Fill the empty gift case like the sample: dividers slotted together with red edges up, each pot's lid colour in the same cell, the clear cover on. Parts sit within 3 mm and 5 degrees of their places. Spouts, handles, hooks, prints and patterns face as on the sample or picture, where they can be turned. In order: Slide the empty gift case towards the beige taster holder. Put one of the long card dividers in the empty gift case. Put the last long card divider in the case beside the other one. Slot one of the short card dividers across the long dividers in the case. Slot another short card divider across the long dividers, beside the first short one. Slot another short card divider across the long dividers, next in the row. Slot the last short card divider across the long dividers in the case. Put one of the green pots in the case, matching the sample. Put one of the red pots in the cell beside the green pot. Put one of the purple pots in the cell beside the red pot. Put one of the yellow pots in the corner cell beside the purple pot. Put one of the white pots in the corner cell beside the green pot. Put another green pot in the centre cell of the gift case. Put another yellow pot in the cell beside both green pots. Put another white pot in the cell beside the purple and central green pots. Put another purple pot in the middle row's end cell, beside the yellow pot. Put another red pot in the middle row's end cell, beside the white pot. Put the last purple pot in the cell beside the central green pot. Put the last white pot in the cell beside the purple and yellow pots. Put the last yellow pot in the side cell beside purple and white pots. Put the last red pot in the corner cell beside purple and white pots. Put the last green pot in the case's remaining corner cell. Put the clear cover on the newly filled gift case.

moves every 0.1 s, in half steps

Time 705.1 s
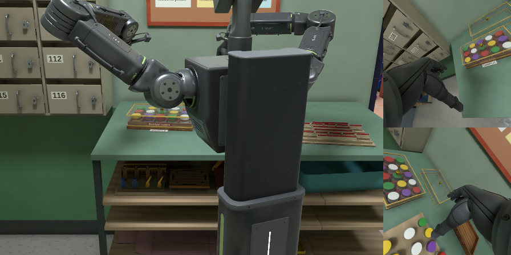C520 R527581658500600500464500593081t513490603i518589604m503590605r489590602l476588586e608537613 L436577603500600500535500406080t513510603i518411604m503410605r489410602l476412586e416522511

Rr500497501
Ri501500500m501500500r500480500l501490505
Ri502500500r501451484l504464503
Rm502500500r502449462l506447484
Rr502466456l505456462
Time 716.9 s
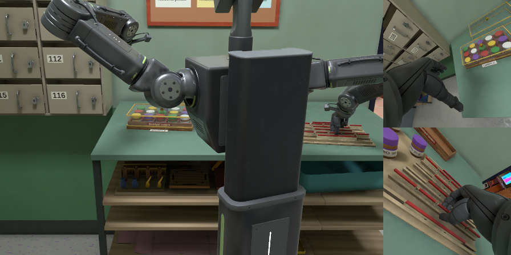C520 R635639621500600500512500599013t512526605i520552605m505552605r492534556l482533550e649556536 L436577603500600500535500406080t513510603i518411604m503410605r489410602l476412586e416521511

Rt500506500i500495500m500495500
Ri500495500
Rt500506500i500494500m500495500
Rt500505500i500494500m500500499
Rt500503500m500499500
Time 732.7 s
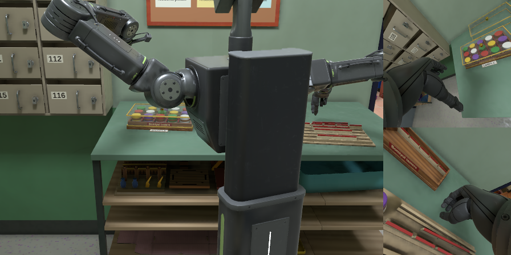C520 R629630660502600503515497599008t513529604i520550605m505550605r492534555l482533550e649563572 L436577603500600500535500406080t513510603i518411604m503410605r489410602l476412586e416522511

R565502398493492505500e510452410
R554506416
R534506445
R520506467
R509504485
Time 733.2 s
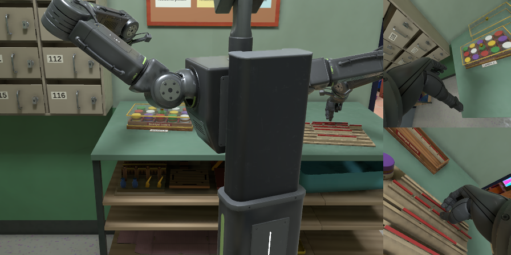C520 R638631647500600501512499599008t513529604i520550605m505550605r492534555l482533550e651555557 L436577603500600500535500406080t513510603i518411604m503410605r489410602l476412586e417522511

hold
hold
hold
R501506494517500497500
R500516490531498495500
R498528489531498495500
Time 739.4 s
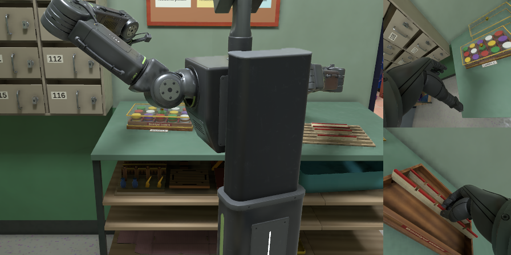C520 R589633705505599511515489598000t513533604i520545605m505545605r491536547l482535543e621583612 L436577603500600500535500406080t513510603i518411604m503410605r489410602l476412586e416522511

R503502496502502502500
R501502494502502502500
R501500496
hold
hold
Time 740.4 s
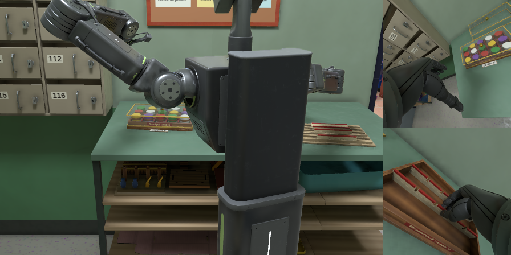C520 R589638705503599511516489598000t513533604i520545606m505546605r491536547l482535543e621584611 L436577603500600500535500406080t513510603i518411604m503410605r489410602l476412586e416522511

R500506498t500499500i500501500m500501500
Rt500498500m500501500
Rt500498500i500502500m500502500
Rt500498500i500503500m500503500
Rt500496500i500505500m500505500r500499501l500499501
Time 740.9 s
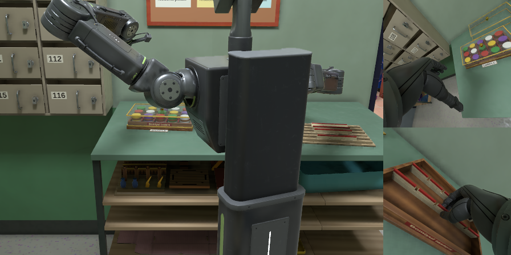C520 R589638705503599511516489598006t513530604i520548605m505549605r491536547l482535543e621585611 L436577603500600500535500406080t513510603i518411604m503410605r489410602l476412586e416522511

Rt500496500r500500503l500500502
Rr500499504l500499503
Rl501498505
Rr500498504
Rr500499504l500500502
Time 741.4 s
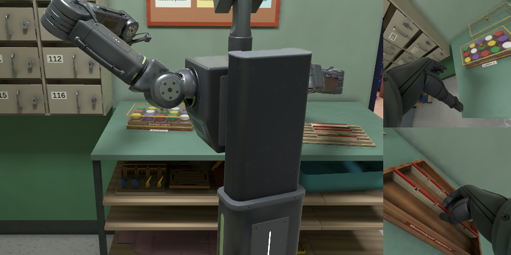C520 R589638705503599511516489598012t513527604i520552605m505552605r491534552l482533548e621585611 L436577603500600500535500406080t513510603i518411604m503410605r489410602l476412586e416522511

Rr500499503l500500501
Rl500500501
Rr500500501
Rr500500501
R500496498l501500501
R500486498
R500472498
R500452498
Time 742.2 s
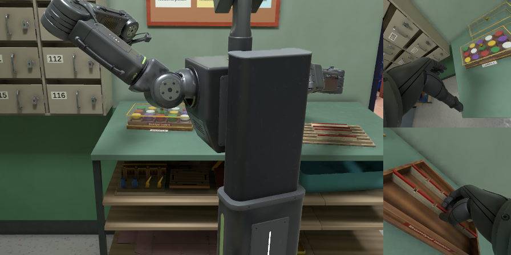C520 R589637705503599511516489598012t513527604i520552605m505552605r491534555l482533550e621584611 L436577603500600500535500406080t513510603i518411604m503410605r489410602l476412586e416522511

R498438498
R498444498
R498462498
R500482498
R500492498
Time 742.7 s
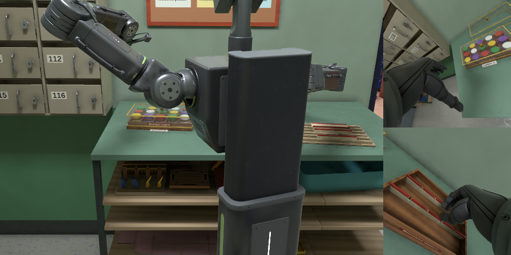C520 R589627705503599511516488598012t513527604i520552605m505552605r491534555l482533550e622581611 L436577603500600500535500406080t513510603i518411604m503410605r489410602l476412586e416522511

hold
hold
Ri500501500
Rt500496501i500506501m500497498
Rt499485502i498518502m499488488
Rt500472501i497528501m499485473
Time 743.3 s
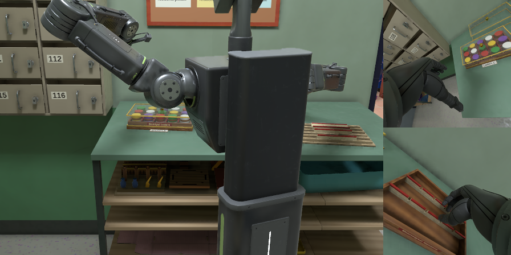C520 R589627705503599511516488598022t512519606i520563607m505544598r491534555l482533550e622581611 L436577603500600500535500406080t513510603i518411604m503410605r489410602l476412586e416522511

Rt500469499i494530498m500489465
Rt500475497i494521496m500496473
Rm501499486
Rm500499495
Rm500500496
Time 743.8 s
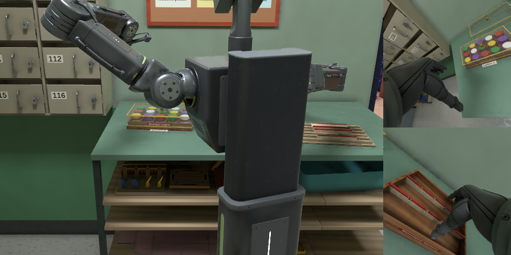C520 R589627705503599511516489598059t512490603i513586605m505536565r491534555l482533550e622581611 L436577603500600500535500406080t513510603i518411604m503410605r489410602l476412586e416522511

R501498496t500502501i499497501
R508498487t500508501i499492497
R521498473498500500500t501511498i500488491
R546498449496498499500t500512494i500489489
R566498427496498501500i501491488
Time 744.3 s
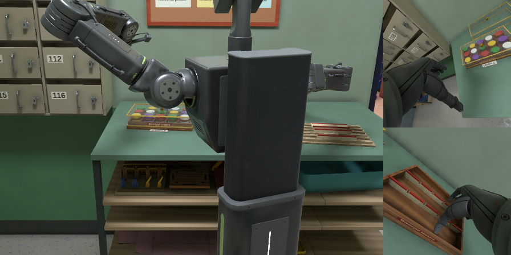C520 R594627700504599510515490598038t513504603i513572596m505536563r491534555l482533550e626581608 L436577603500600500535500406080t513510603i518411604m503410605r489410602l476412586e416522511

R588498404494498501500i501490493
R601498390493498503500i501490497
R607498383491498503500t499495491i501490500
R609498380491496503500t499499487i500495500
R607498379491496503500t500507491i500495500
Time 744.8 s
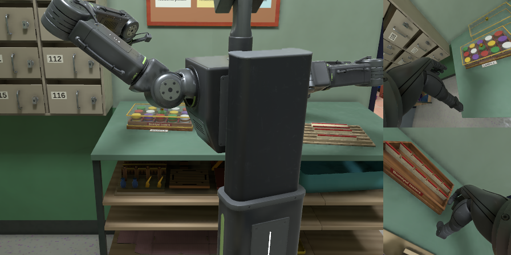C520 R616627676502600506513494599029t513506595i514559592m505536563r491534555l482533550e644571587 L436577603500600500535500406080t513510603i518411604m503410605r489410602l476412586e416522511

R607500379491496503500t501511494i501496500e544440382
R602504386491498503500t501510497e530446392
R594512395491498503500t501509499i500497500e520456402
R578526415t501506500e511470427
R561538434496498501500t500500499i500496498m500500499r500500499l500500499e505478452
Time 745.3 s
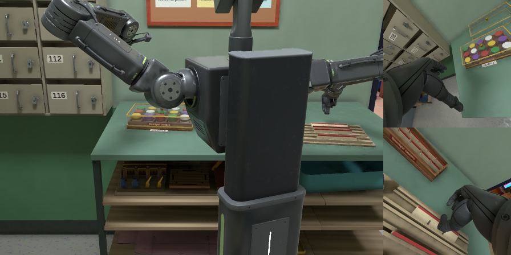C520 R636630655501600501512499599013t514520591i514555592m505536563r491534555l482533550e651560564 L436577603500600500535500406080t513510603i518411604m503410605r489410602l476412586e416522511

R536538460t500499500i500499500r501500500l500499500e502490478
R516528479t500503500r501500500l500499500
Rm500500501r500500501l500500501
R501504496t501505500i500501500
Rt500501499i500498499r499500500l500501500
Rt500501500i500500499
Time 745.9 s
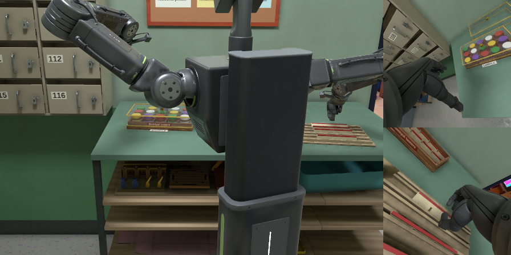C520 R640635651501600500511500599009t514523590i515554591m505536563r492534556l482533550e651559561 L436577603500600500535500406080t513510603i518411604m503410605r489410602l476412586e416521511

Rt500501500
Ri500501500
hold
R498500500
R499504504
R501510508
R502518511
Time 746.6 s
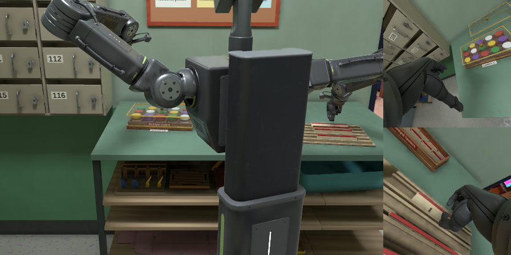C520 R640636652501600500511500599009t514524591i515555591m505536563r491534556l482533550e651559562 L436577603500600500535500406080t513510603i518411604m503410605r489410602l476412586e416521511

R503522509
R501526504
R500528500500500500500
R500524498
R498516498
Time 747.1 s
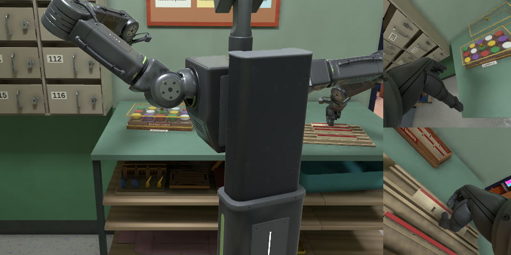C520 R640642653500600500511500599009t514524591i515555591m505536563r491534556l482533550e650561566 L436577603500600500535500406080t513510603i518411604m503410605r489410602l476412586e416521511

hold
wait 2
Rt500502500i500498501
Rt500504500i500496501
Rt500501500
R500502498t500499500i500496501
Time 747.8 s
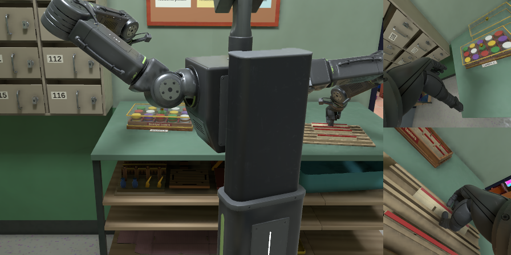C520 R640642653500600500511500599006t514526591i515552591m505536563r491534556l482533550e650561566 L436577603500600500535500406080t513510603i518411604m503410605r489410602l476412586e416521511

Ri500495500
hold
Ri500495500
Ri500496500
Ri500496501
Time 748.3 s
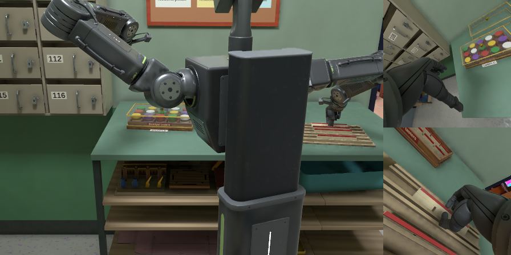C520 R640642653500600500511500599005t514524590i516547591m505536563r491534556l482533550e650561566 L436577603500600500535500406080t513510603i518411604m503410605r489410602l476412586e416521511

Ri500501500
Rt500504499i500498499m500501499r500500499
Rt501505498i501497498m500500498r500500498l500500498
Rm500500497r500500497
R500498498i501496499
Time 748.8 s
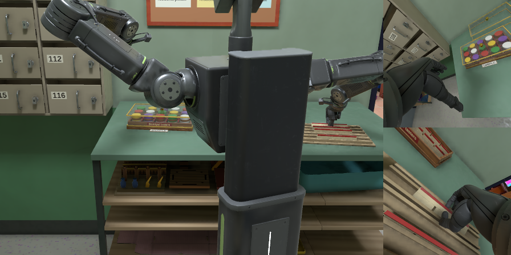C520 R640642653500600500511500599003t515526590i516547591m505536560r491534553l482533548e650561566 L436577603500600500535500406080t513510603i518411604m503410605r489410602l476412586e416521511

R499494496t500505498i500495498m500500497r500500498l501500498
R499488494t500506498i500494498r500500498
R499486492t500503499i501495498m500500497r500500498l501501498
R500482490t500501501r500501498
R497482491m500501498l500501499
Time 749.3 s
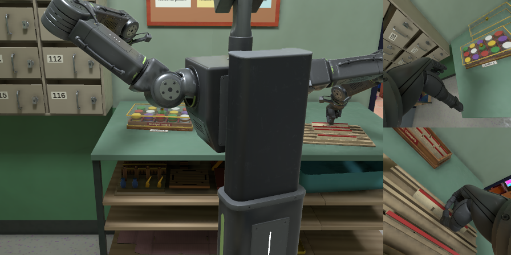C520 R640640652500600500511500599000t515529589i517543590m505536557r492534551l482534546e651560565 L436577603500600500535500406080t513510603i518411604m503410605r489410602l476412586e416521511

R497482493t500503500i500496499l500500499
R499484494t500505498i500496498m500501498r500501498l500500498
Rt501506497i501495498
R499494496t501507497i501494497m500500498r500501498
Rr500501498l500501499
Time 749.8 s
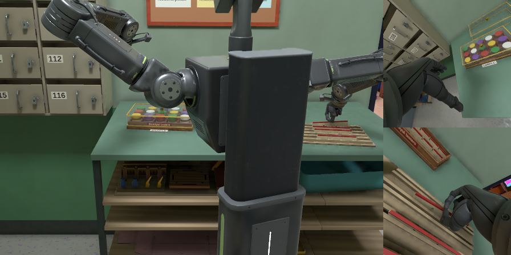C520 R640638651500600500511500599000t515530590i519542591m505537554r492535548l482534544e651559563 L436577603500600500535500406080t513510603i518411604m503410605r489410602l476412586e416521511

Rm500500499
Rl500501499
Ri498494496m500501499
hold
hold
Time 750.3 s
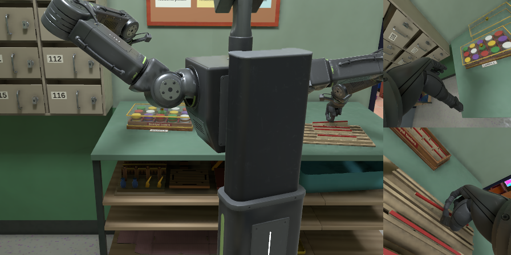C520 R640638652500600500511500599000t514530590i517542591m505538553r492536547l482535543e651559563 L436577603500600500535500406080t513510603i518411604m503410605r489410602l476412586e416521511

hold
hold
R499498496
R497498491
R496498487
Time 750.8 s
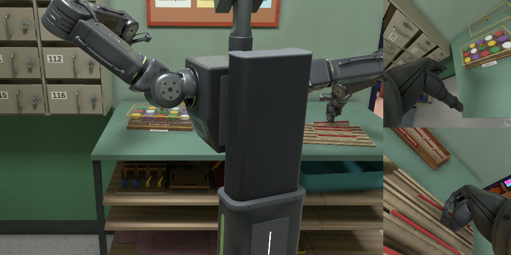C520 R640638651500600500511500599000t514530590i517542591m505538553r492536547l482535543e651559563 L436577603500600500535500406080t513510603i518411604m503410605r489410602l476412586e416521511

R499498486
R498502489
R499508494
R499512496t502507497
R500510498
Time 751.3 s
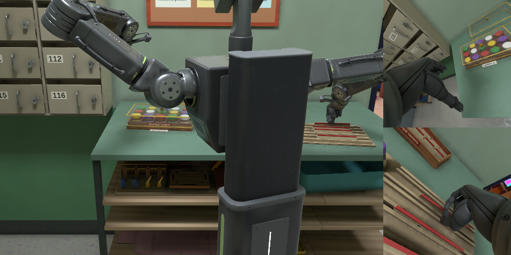C520 R640639650500600500511500599000t515530590i517541591m505538553r492536547l482535543e651559562 L436577603500600500535500406080t513510603i518411604m503410605r489410602l476412586e416521511

R498508498
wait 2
R500506500
hold
Rt502506498i500496498
Rt501502499i500499499
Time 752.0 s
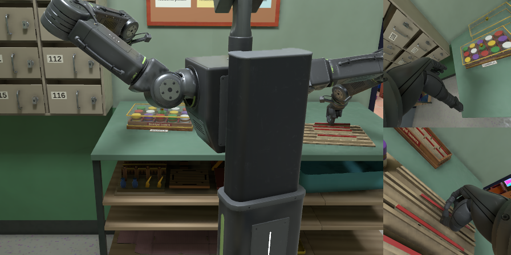C520 R640639649500600500511500599000t515529590i517541590m505538553r492536547l482535543e651559562 L436577603500600500535500406080t513510603i518411604m503410605r489410602l476412586e416521511

Rt500499500i500501500
Rt500499500
Rt500498501i500502501
Rt500497501i500503501
Rt500493501i500508501m500499501r500499501l500499501
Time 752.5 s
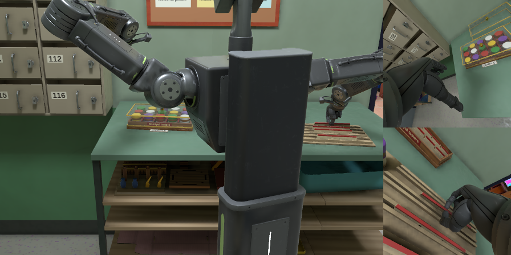C520 R640640650500600500511500599002t514527590i517544591m505538553r492536547l482535543e651559563 L436577603500600500535500406080t513510603i518411604m503410605r489410602l476412586e416521511

Ri499510500m500499504r500499504l500500502
Rt500498500i498508500m500500505r500499503l500499503
Rt500502500m500500505r500499506l501498504
Rt500504500m500500505r500499504l501498504
R498486498m500499504r500499504l500500502
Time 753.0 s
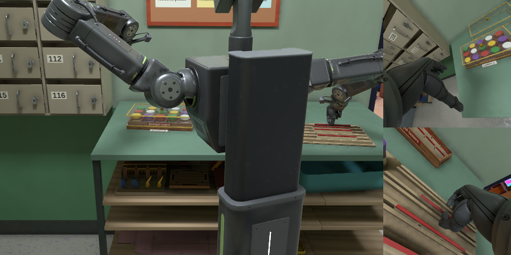C520 R640640650500600500511500599008t514525590i515553591m505537559r492534554l482533548e651559563 L436577603500600500535500406080t513510603i518411604m503410605r489410602l476412586e416521511

R498472498m500499504l500500501
R498462498m500500502l500500501
R500460498m500500501r500500501
R500470498l500500501
R500482498l500500501
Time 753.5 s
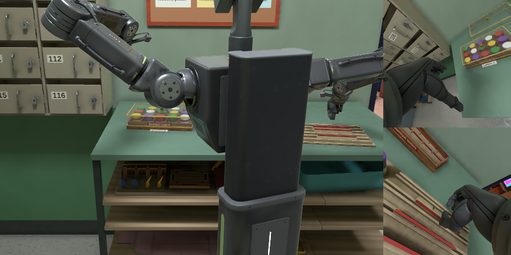C520 R640633650500600500511500599006t514526590i515553591m505537562r492534555l482533549e651557560 L436577603500600500535500406080t513510603i518411604m503410605r489410602l476412586e416521511

hold
hold
hold
R507504493514502499500
R513512486527502499500e504514466
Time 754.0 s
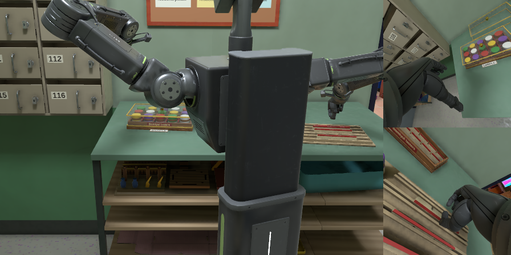C520 R641633649501600504512496599006t514526590i515553591m505537562r492534555l482533550e651557559 L436577603500600500535500406080t513510603i518411604m503410605r489410602l476412586e416521511

R513520484529500497500
R509528485525500498500
R504534491
R501536496
R500530498
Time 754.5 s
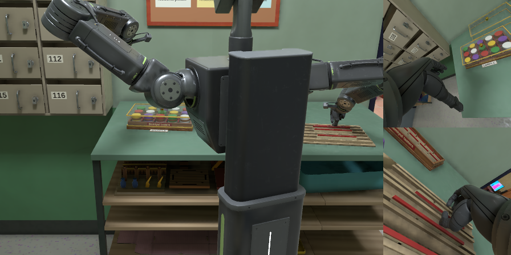C520 R642640648502599517512483598006t514526590i515553591m505537562r492534555l482533550e652563554 L436577603500600500535500406080t513510603i518411604m503410605r489410602l476412586e417522511

R498522500
hold
hold
R501502496
Rt501498501i500498501
Ri500496501
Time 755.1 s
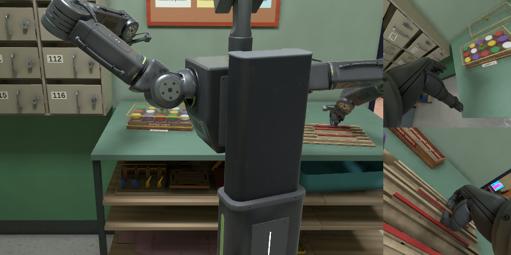C520 R642642648502599517512483598005t514527590i515553592m505537562r492534555l482533550e652564555 L436577603500600500535500406080t513510603i518411604m503410605r489410602l476412586e417522511

Ri500495500
Ri500495500
Ri500495500
Ri501495500
Ri501495499
Rt501501500i501498498
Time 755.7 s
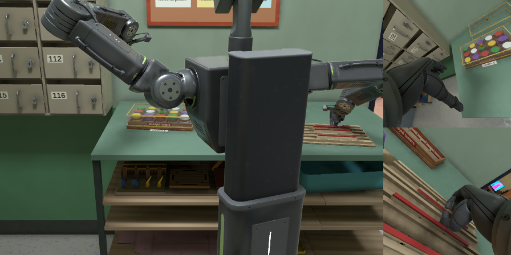C520 R642642648502599517512483598002t514527590i516546592m505536562r492534555l482533550e652564555 L436577603500600500535500406080t513510603i518411604m503410605r489410602l476412586e417522511

R501502496502500500500t501504499i501496497m500500498r500500498l501500499
Rm500500497l501500498
R500500498r500500497
R500498500m500500497l500500498
R500494500
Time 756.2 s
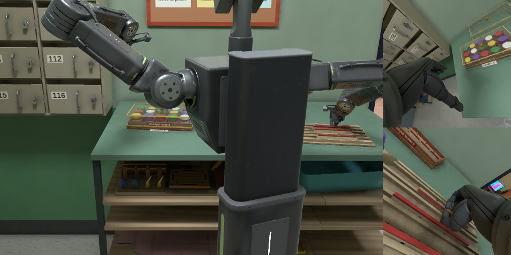C520 R642642648501598517512483598000t515528590i516545590m505537558r492534553l482533547e652564555 L436577603500600500535500406080t513510603i518411604m503410605r489410602l476412586e417522511

R500490502t501504499i500497500m500500498r500501498l500500498
R501486504l500501499
R501482506i500498499l500501499
R501482506t500504499i500496499r500501499
R501484506t500504499i501495498m500501499r500501498l500500499
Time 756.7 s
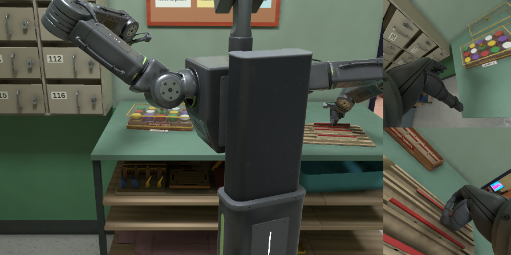C520 R642639649501598517512483598000t515530590i516543591m505536557r492535551l482534546e652563555 L436577603500600500535500406080t513510603i518411604m503410605r489410602l476412586e417522511

R501486504t500505498i501495498m500501498
R499488504t500507497i501494496r500500498l500501498
Rt500508497i501493496m500500498r499501498
R500496500m500500498
Rl500500499
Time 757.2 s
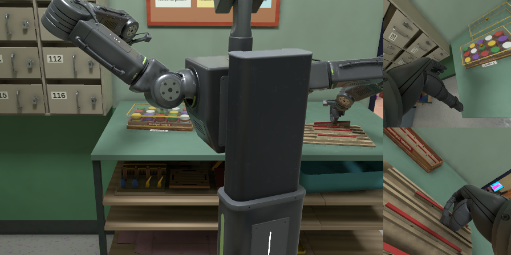C520 R642637650501598517512483598000t515530591i516542592m505537554r491536548l482535544e652562556 L436577603500600500535500406080t513510603i518411604m503410605r489410602l476412586e417522511

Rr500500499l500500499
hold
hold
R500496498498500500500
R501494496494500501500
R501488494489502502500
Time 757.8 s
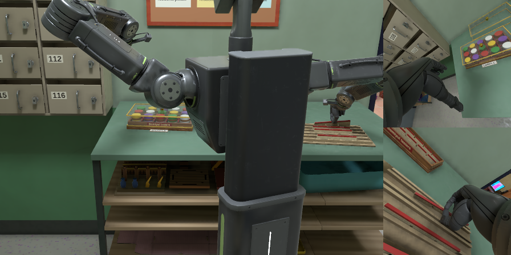C520 R643637650501599515512485598000t514530591i516542592m505537553r491536547l481535543e652561556 L436577603500600500535500406080t513510603i518411604m503410605r489410602l476412586e417522511

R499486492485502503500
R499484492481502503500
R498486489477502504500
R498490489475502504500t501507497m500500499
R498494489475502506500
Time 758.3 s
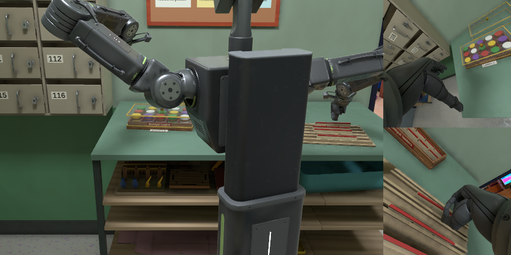C520 R643634648499600500514500599000t514532590i516541591m505537553r491536547l481535543e651556559 L436577603500600500535500406080t513510603i518411604m503410605r489410602l476412586e417522511

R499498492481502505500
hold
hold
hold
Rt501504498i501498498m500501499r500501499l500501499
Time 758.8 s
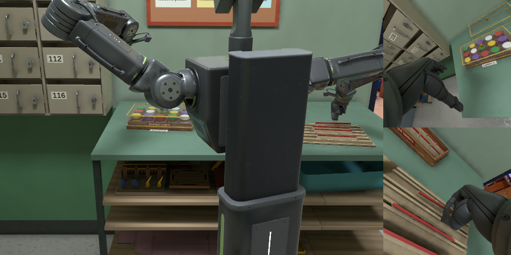C520 R642635647497600493515507599000t514533590i516541591m505537552r491536547l481535543e650555561 L436577603500600500535500406080t513510603i518411604m503410605r489410602l476412586e417522511

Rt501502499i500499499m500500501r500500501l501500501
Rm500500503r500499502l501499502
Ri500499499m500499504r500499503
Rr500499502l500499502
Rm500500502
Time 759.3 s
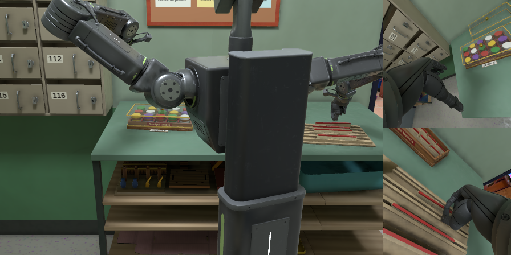C520 R642635647497600493515507599000t515533590i517542591m505537556r492535550l482534545e650555561 L436577603500600500535500406080t513510603i518411604m503410605r489410602l476412586e417522511

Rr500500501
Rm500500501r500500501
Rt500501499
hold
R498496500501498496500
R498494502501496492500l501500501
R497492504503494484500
